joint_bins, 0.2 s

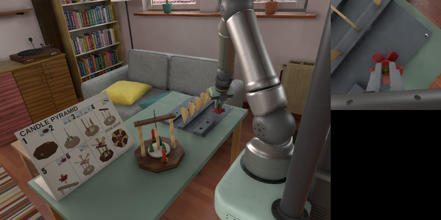R joints 27 29 -21 123 42 15 -38, 387 -345 58, 22 -22 -95, -70 -71 0, 11. Torso joints 479. Base. Camera -90 644 642, 57 -67 -48, -78 -62 -7

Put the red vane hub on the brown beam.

111 115 114 132 115 137 138 1 128 128 128 128
